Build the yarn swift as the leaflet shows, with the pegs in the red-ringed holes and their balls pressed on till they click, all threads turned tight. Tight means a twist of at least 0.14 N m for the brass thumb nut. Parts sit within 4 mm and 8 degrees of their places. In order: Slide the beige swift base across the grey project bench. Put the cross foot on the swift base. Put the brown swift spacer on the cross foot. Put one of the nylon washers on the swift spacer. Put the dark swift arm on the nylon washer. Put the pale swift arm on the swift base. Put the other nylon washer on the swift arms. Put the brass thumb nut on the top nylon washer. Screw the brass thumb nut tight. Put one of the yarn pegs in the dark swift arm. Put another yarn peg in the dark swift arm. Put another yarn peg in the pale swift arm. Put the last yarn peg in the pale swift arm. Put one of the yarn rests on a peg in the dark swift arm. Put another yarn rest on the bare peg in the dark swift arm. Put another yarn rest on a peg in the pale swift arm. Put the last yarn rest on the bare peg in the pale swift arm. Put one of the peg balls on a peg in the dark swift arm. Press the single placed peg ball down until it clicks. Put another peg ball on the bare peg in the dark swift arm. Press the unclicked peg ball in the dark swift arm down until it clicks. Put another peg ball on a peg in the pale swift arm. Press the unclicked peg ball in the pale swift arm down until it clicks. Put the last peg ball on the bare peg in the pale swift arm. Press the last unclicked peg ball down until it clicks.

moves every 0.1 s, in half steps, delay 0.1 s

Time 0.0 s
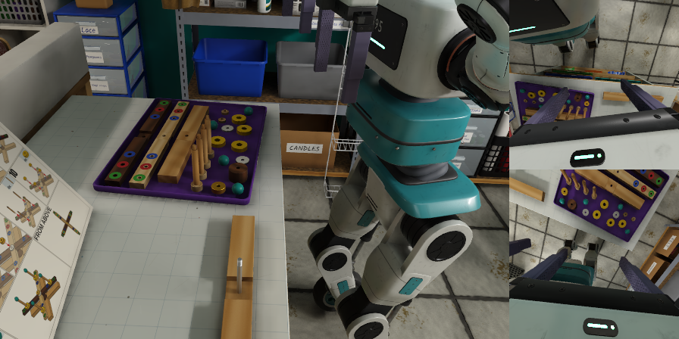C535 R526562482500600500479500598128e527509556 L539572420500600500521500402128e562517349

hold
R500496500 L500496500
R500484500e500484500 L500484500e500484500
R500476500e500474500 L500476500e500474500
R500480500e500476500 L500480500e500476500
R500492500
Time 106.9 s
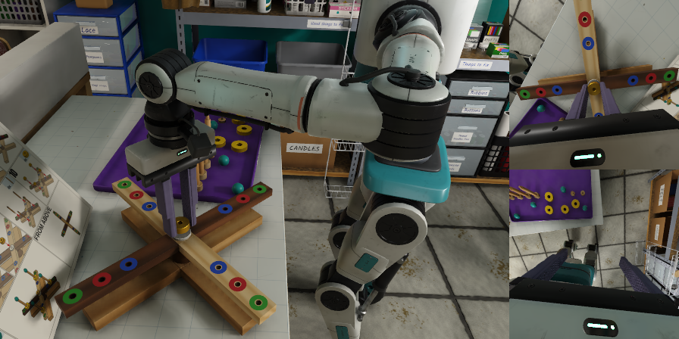C535 R542558529500600500529500596128e578504593 L474620376500600500421500438029e544551350

L500500500500600500500
L500500500500604500500
L500500500500604500500
L500500500500604500500
L500500500500604500500
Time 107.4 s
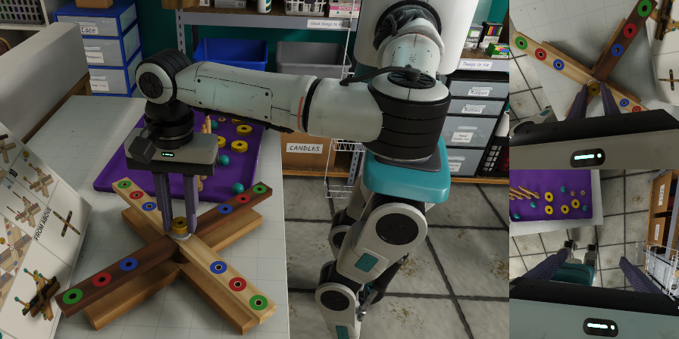C535 R542558529500600500529500596128e578504593 L474620376500600500404500529029e544551350

L500500500500604500500
L500500500500604500500
L500498500500606500500
L500498500500606500500
L500498500500604500500
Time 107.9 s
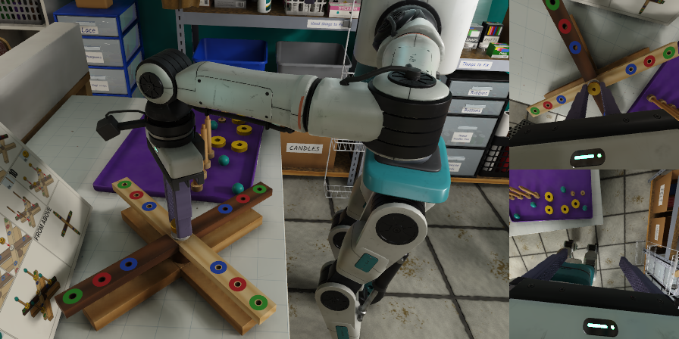C535 R542558529500600500529500596128e578504593 L474620376500600500472500596029e544551350

L500498500500604500500
L500498500500604500500e496506498
L500498500500604500500
L500498500500604500500
L500498500500604500500
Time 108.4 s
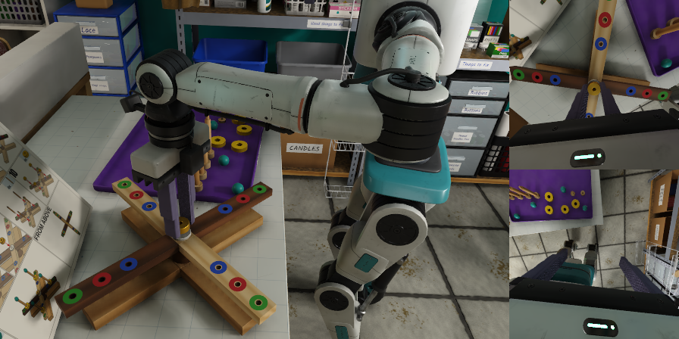C535 R542558529500600500529500596128e578505593 L474620376500600500564500577029e544551350

L500498500500604500500
L500498500500604500500
L500498500500604500500
L500498500500604500500
L500498500500604500500
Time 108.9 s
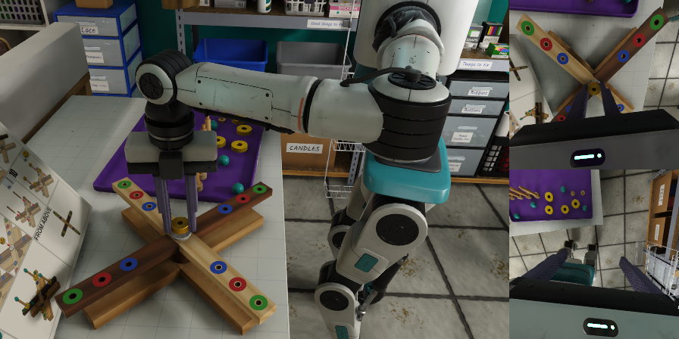C535 R542558529500600500529500596128e578505593 L474620376500600500599500490029e544551350

L500498500500604500500
L500498500500604500500
L500498500500606500500
L500498500500606500500
L500498500500604500500
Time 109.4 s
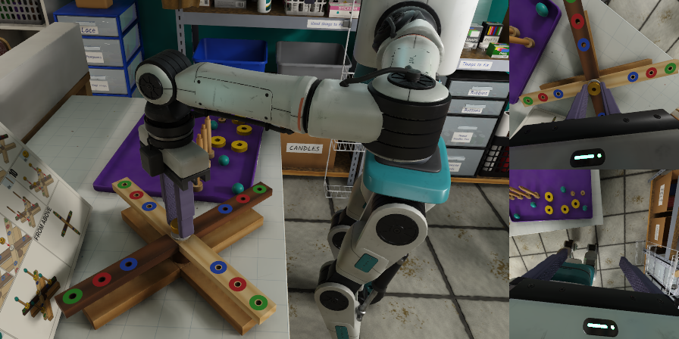C535 R542558529500600500529500596128e578505593 L474620376500600500546500411029e544551350

L500498500500596500500
L500498500500560500500
L500498500500522500500
hold
hold
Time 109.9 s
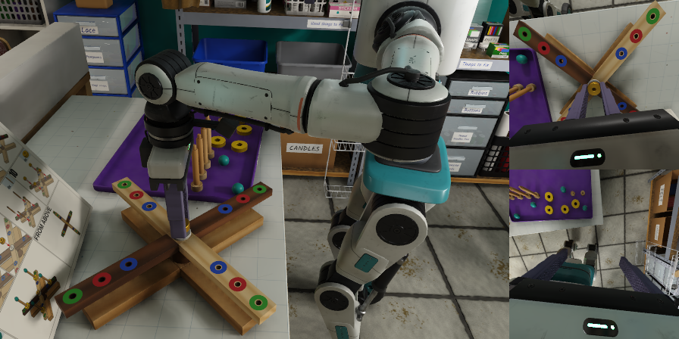C535 R542558529500600500529500596128e578505593 L474620376500600500501500400029e544551350

hold
hold
L500496500
hold
hold
L500496500500500500512
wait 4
L502502501500500500500
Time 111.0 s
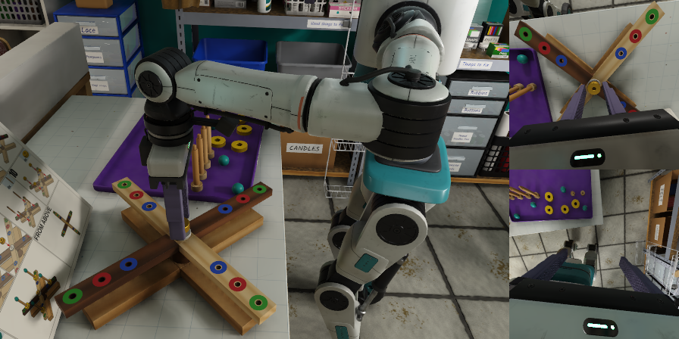C535 R542558529500600500529500596128e578505593 L473619376500600500501500400041e544551350

L502502501500492500500
L500502500500476500500
L500502500500450500500
L500502500500418500500
L500500500500398500500
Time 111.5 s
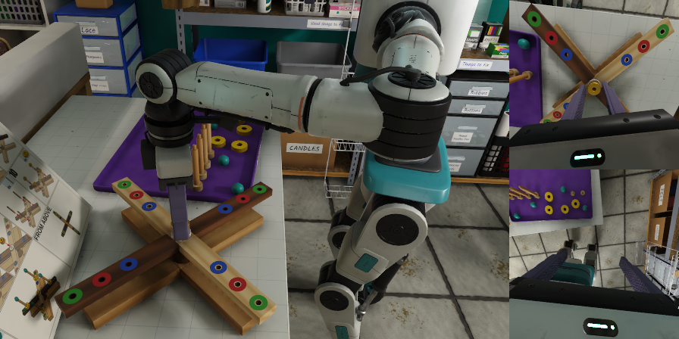C535 R542558529500600500529500596128e578505593 L474620376500600500538500408041e544551350

L500500500500392500500
L500500500500392500500
L500500500500392500500
L500500500500390500500
L500500500500390500500
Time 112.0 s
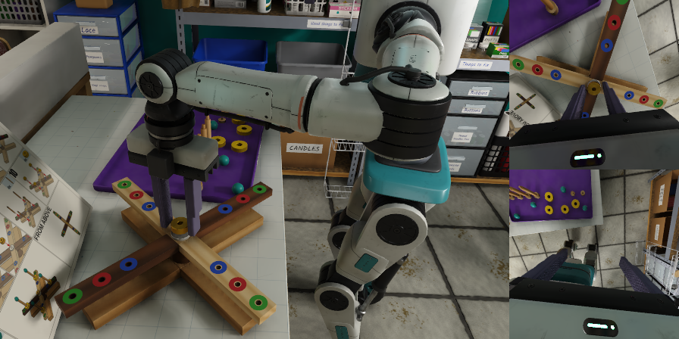C535 R542558529500600500529500596128e578505593 L474620376500600500597500474041e544551350

L500500500500390500500
L500500500500390500500
L500500500500392500500
L500500500500392500500
L500500500500390500500
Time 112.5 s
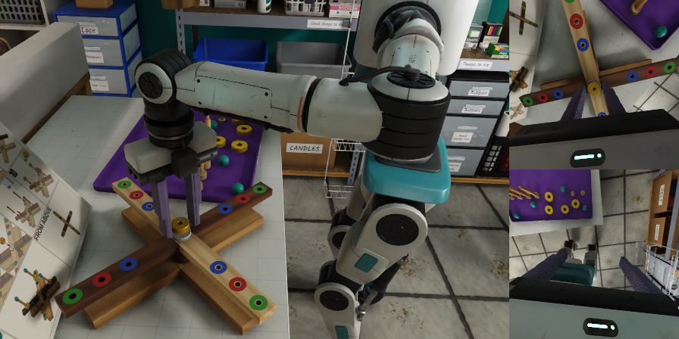C535 R542558529500600500529500596128e578505593 L474620376500600500564500577041e544551350

L500500500500390500500
L500500500500390500500
L500500500500390500500
L500500500500392500500
L500500500500392500500
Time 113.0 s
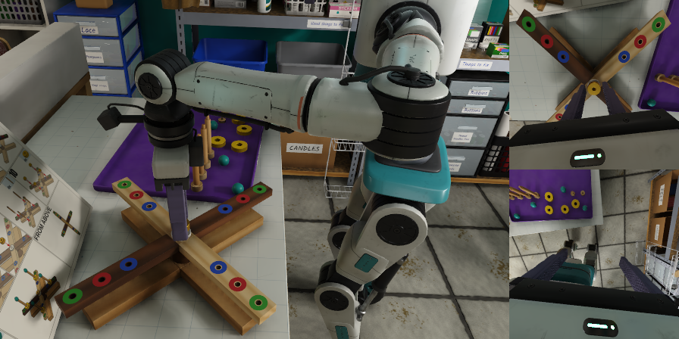C535 R542558529500600500529500596128e578505593 L474620376500600501467500594041e544551350

L500498500498390499500
L500498500498390499500
L500500500499392502500
L500500500499392502500
L500500500500390500500
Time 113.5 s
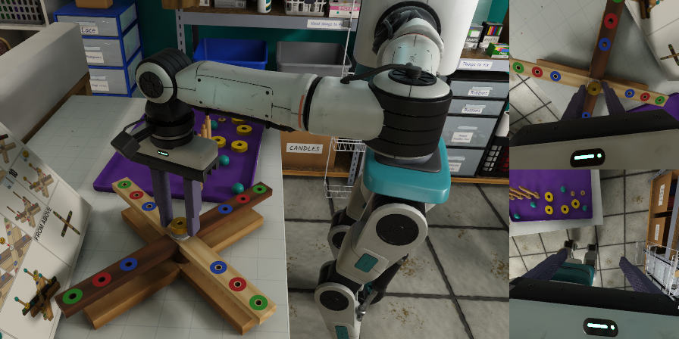C535 R542558529500600500529500596128e578505593 L474619376499600500402499521041e544550350

L500502500501390498500
L500502500501390498500
L500500500500392500500
L500498500500416500500
L500500500500458500500
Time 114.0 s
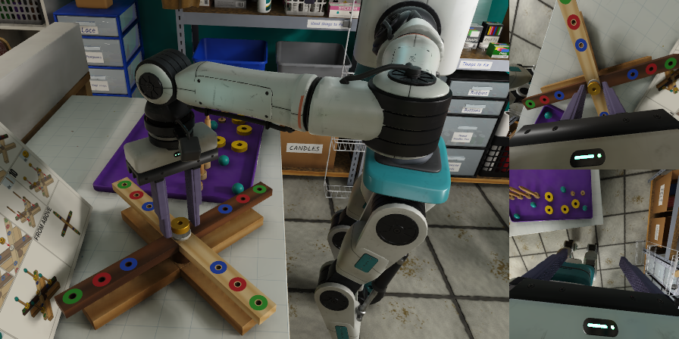C535 R542558529500600500529500596128e578505593 L474619376500600500427500432041e544550350

hold
hold
L500500500500502500460
hold
hold
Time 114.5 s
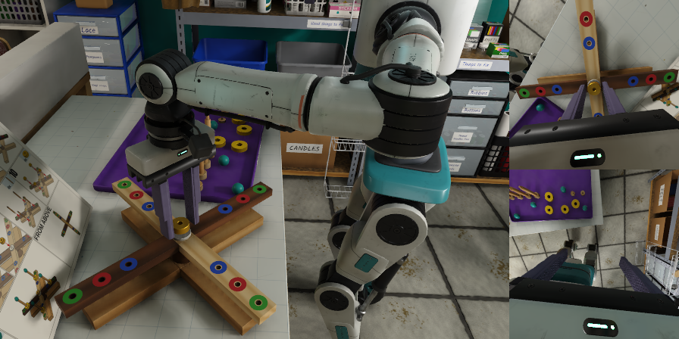C535 R542558529500600500529500596128e578505593 L474620376500600500430500428041e544550350

hold
hold
hold
L500500500500522500500
L500500500500564500500
L500500500500594500500
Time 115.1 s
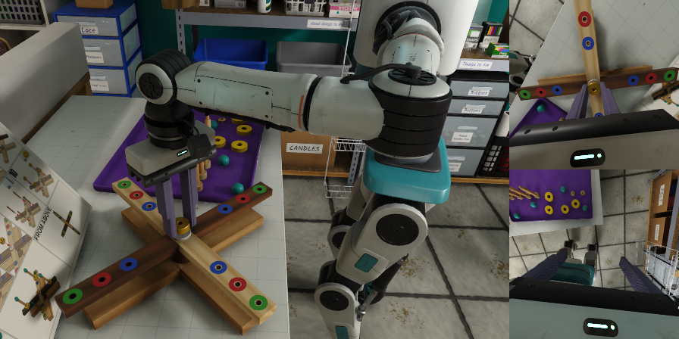C535 R542558529500600500529500596128e578505593 L474620376500600500421500438029e544550350

L500498500500604500500
L500498500500604500500
L500498500500604500500
L500498500500604500500
L500498500500604500500
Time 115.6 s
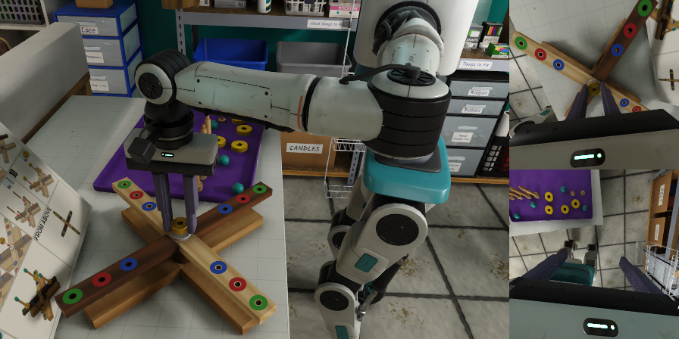C535 R542558529500600500529500596128e578505593 L474620376500600500405500530029e544550350

L500498500500604500500
L500498500500604500500
L500498500500604500500
L500498500500604500500
L500498500500604500500
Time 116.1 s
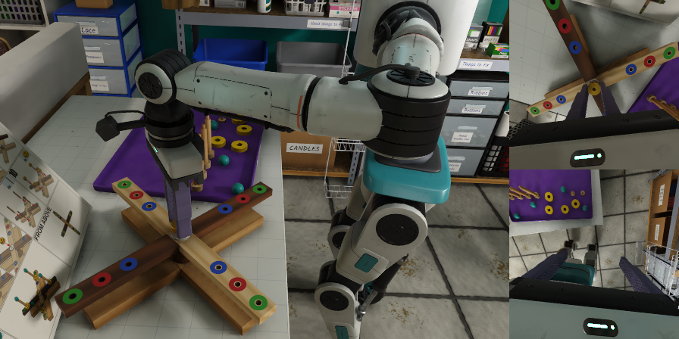C535 R542558529500600500529500596128e578505593 L474620376500600500471500596029e544550350

L500498500500604500500e499504497
L500498500500604500500
L500498500500604500500
L500498500500604500500
L500498500500604500500
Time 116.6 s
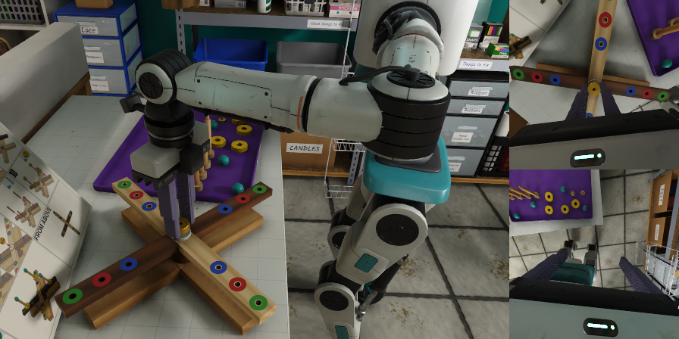C535 R542558529500600500529500596128e578505593 L474620376500600500564500577029e544551350

L500498500500604500500
L500498500500604500500
L500498500500604500500
L500498500500604500500
L500498500500604500500
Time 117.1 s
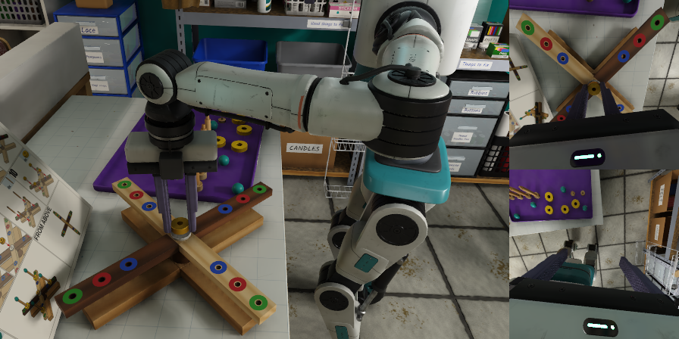C535 R542558529500600500529500596128e578505593 L474620376500600500600500490029e544550350

L500498500500604500500
L500498500500604500500
L500498500500604500500
L500498500500604500500
L500498500500604500500
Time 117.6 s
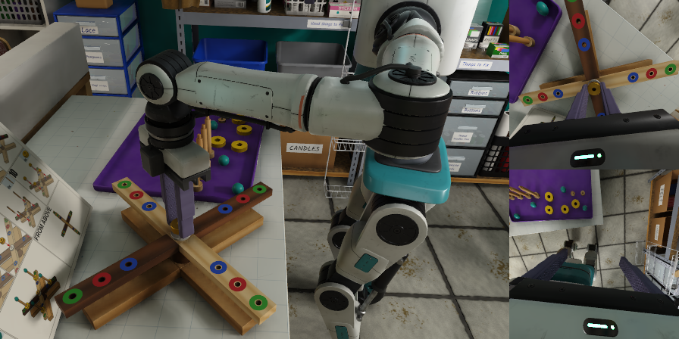C535 R542558529500600500529500596128e578505593 L474620376500600500556500417029e544550350

L500498500500582500500
L500498500500540500500
hold
hold
L500498500500500500512
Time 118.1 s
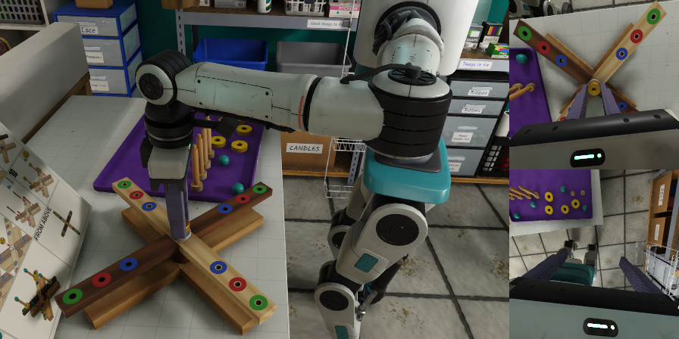C535 R542558529500600500529500596128e578505593 L474620376500600500502500400029e544550350

hold
hold
hold
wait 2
L500500500500496500500
L500500500500484500500
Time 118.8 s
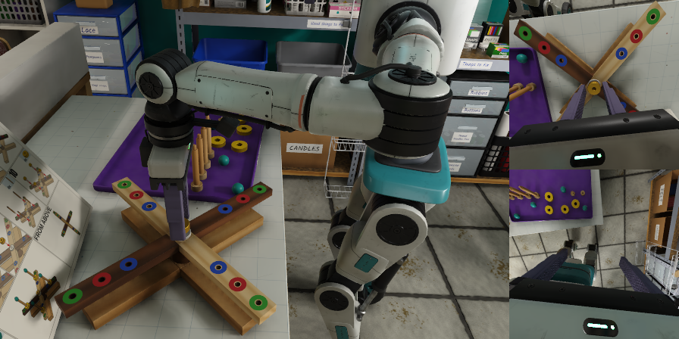C535 R542558529500600500529500596128e578505593 L473620376500600500502500400041e544550350

L502502501500466500500
L502502501500434500500
L501502498500406500500
L500500500500394500500
L500500500500392500500
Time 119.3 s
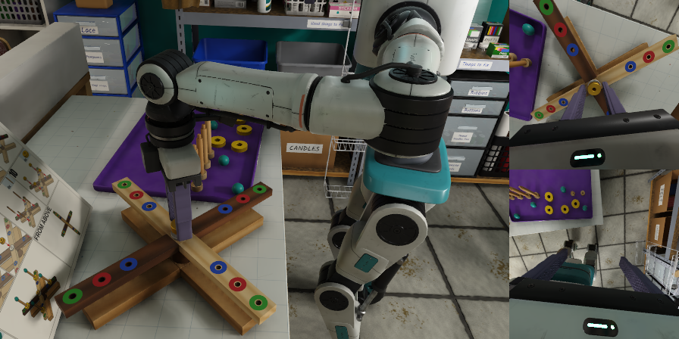C535 R542558529500600500529500596128e578505593 L474620376500600500557500418041e544550350

L500500500500390500500
L500500500500390500500
L500500500500392500500
L500500500500392500500
L500500500500390500500
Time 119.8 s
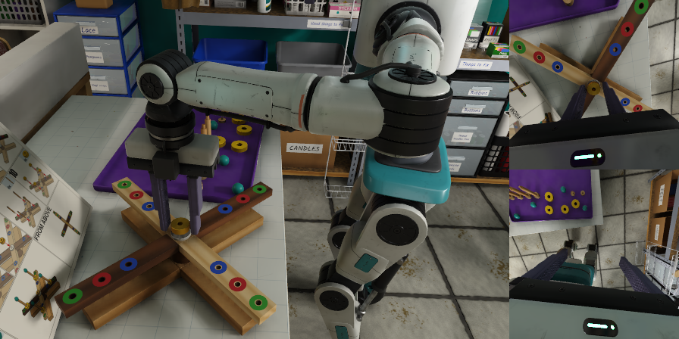C535 R542558529500600500529500596128e578505593 L474620376500600500600500506041e544550350

L500500500500390500500
L500500500500390500500
L500500500500390500500
L500500500500392500500
L499500502500392500500
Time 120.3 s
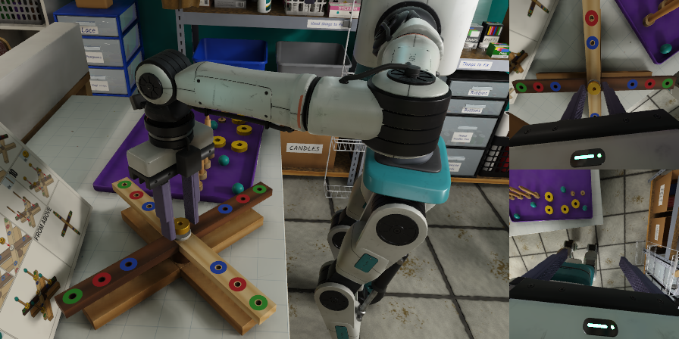C535 R542558529500600500529500596128e578505593 L474620376501600500546500589041e544550350

L499500502499390502500
L500500500499390502500
L501498498500390500500
L500500500500392500500
L500500500500392500500
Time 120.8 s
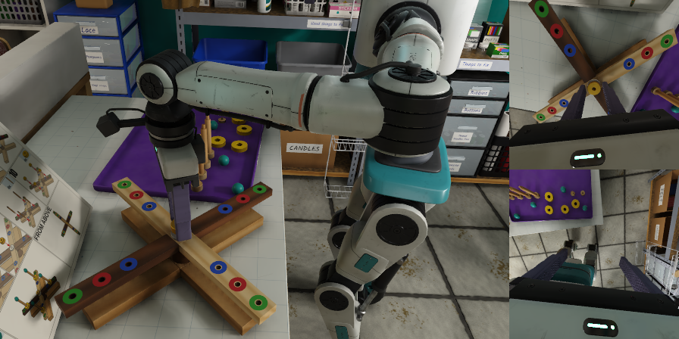C535 R542558529500600500529500596128e578505593 L474620376500600500448500585041e544550350

L500500500500390500500
L500500500500390500500
L500500500500390500500
L500500500500390500500
L500500500500392500500
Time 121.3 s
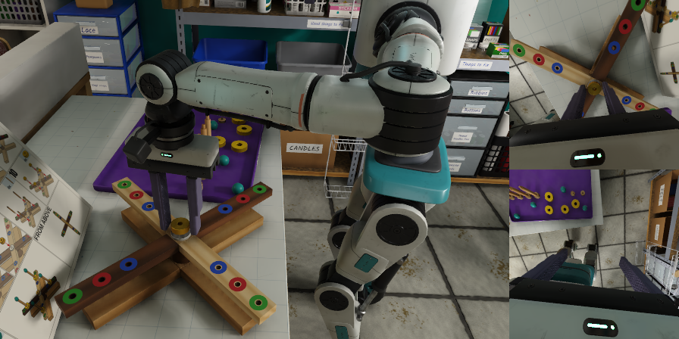C535 R542558529500600500529500596128e578505593 L474620376500600500400500499041e544549350

L500500500500392500500
L500500500500398500500
L500500500500436500500
L500500500500478500500
hold
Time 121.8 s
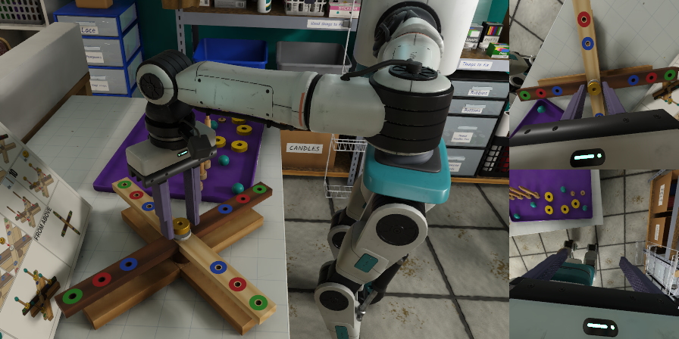C535 R542558529500600500529500596128e578505593 L474620376500600500431500428041e544549350

L500500500500500500460
hold
hold
hold
hold
hold
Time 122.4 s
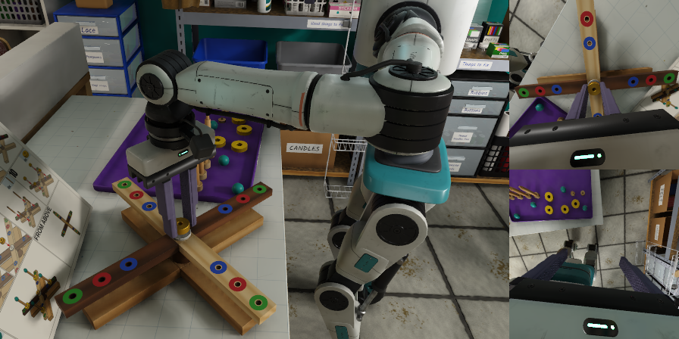C535 R542558529500600500529500596128e578505593 L474620376500600500431500428029e544549350

L500500500500508500500
L500500500500544500500
L500500500500582500500
L500500500500600500500
L500500500500604500500
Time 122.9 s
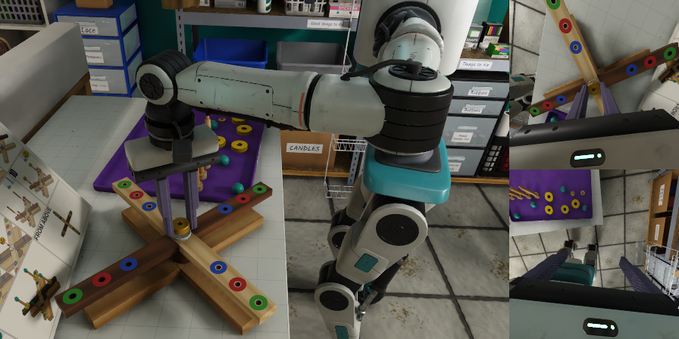C535 R542558529500600500529500596128e578505593 L474620376500600500404500471029e544549350

L500500500500604500500
L500500500500604500500
L500500500500604500500
L500500500500604500500
L500498500500604500500
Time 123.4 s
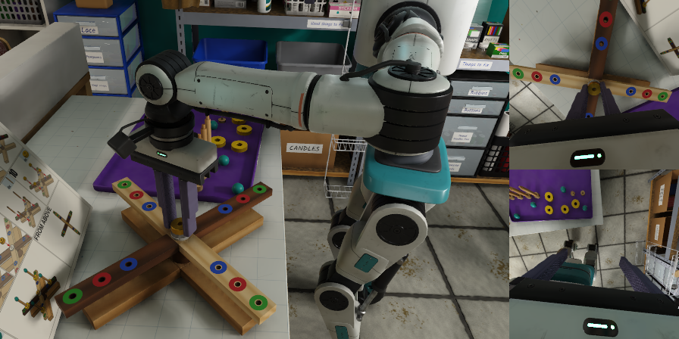C535 R542558529500600500529500596128e578505593 L473620376500600500423500563029e544549350

L502498501500604500500
L502498501500604500500
L502498501500604500500
L500498500500604500500
L500498500500606500500e499510497
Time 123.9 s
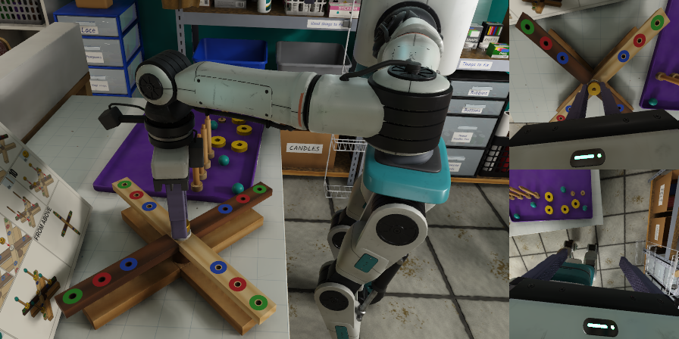C535 R542558529500600500529500596128e578505593 L473620376500600500509500600029e544549350

L500498500500606500500
L500498500500604500500
L501498498500604500500
L501498498500604500500
L500498500500604500500
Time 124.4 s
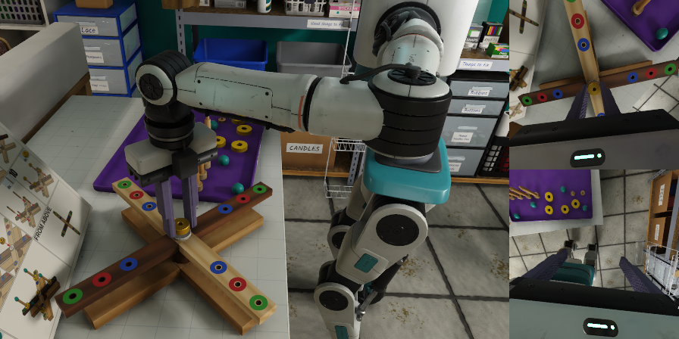C535 R542558529500600500529500596128e578505593 L474620376500600500588500547029e544550350

L500498500500604500500
L500498500500604500500
L500498500500604500500
L500498500500604500500
L500498500500604500500
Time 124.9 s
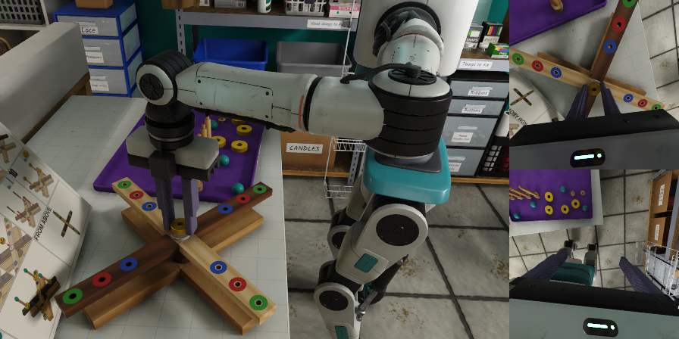C535 R542558529500600500529500596128e578505593 L474620376500600500588500453029e544550350

L500498500500604500500
L500498500500604500500
L500498500500604500500
L500498500500598500500
L500498500500562500500
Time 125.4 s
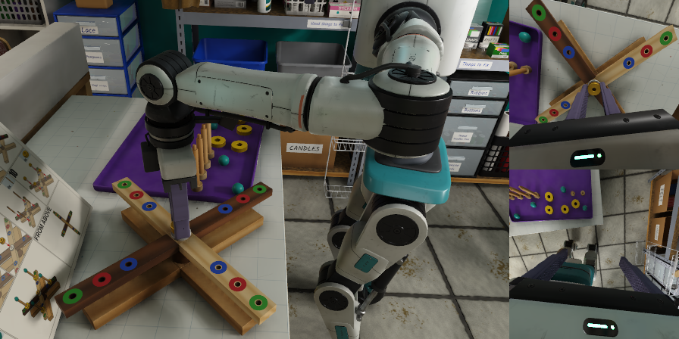C535 R542558529500600500529500596128e578505593 L474620376500600500512500401029e544550350

hold
hold
hold
L500498500500500500512
hold
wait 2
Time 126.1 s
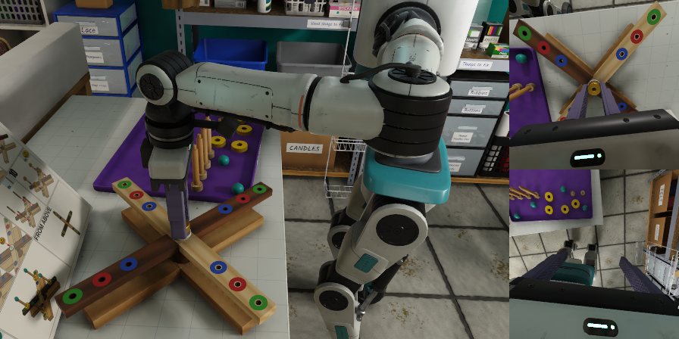C535 R542558529500600500529500596128e578505593 L474620376500600500502500400040e544550350

hold
hold
L500500500500492500500
L500502500500476500500
L500502500500450500500
